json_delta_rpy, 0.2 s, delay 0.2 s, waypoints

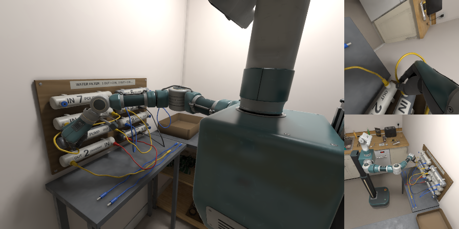R 676 88 182, 55 -6 -83, -16 97 -18, 0, tips 17 39 125, 17 50 125, 6 45 63, -10 43 56, -22 41 51. Base. Camera 7 312 505, 58 -77 -27, -79 -61 5

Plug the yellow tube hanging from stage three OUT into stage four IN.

{"arm": {"position": {"x": 13.6, "y": 0.2, "z": 2.8}, "rotation": {"roll": 0.2, "pitch": -1.0, "yaw": -0.1}, "thumb": {"thumb_x": 1.7, "thumb_y": 31.9, "thumb_z": -15.0}, "index": {"index_x": 5.7, "index_y": -27.3, "index_z": -14.5}, "middle": {"middle_x": 0.0, "middle_y": 0.0, "middle_z": -0.1}, "ring": {"ring_x": -0.5, "ring_y": 0.4, "ring_z": -0.5}, "little": {"little_x": 0.4, "little_y": -0.1, "little_z": 0.2}}, "base": {"forward": 0.4, "left": 0.1, "turn_left": 0.0}}
